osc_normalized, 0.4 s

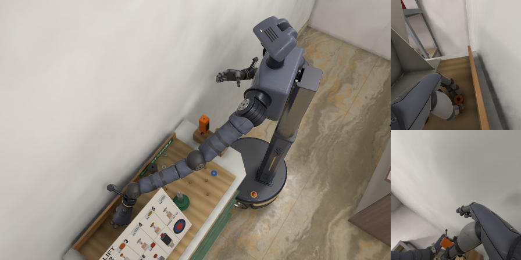R 264 -58 224, -5 96 28, 99 1 15, 96, tips 15 -12 123, 21 106 124, 4 106 125, -13 107 122, -28 104 102. L 510 802 36, 37 6 -93, 14 -99 -1, 21, tips 15 -27 125, 24 -62 126, 7 -64 127, -10 -40 66, -21 -39 60. Camera -21 972 1500, 22 -46 -86, -92 -40 -2

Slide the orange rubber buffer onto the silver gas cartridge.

[0.000, 0.000, 0.000, 0.000, 0.000, 0.000, -1.00, 0.000, 0.000, 0.000, 0.000, 0.000, 0.000, 0.000, 0.000, 0.000, 0.000, 0.000, 0.000, 0.000, 0.000, 0.000, -0.001, 0.001, 0.000, 0.000, 0.000, 0.000, 0.67, -0.003, -0.011, 0.002, 0.000, 0.000, 0.000, -0.004, 0.002, -0.003, 0.000, 0.000, 0.000, 0.000, 0.000, 0.000]
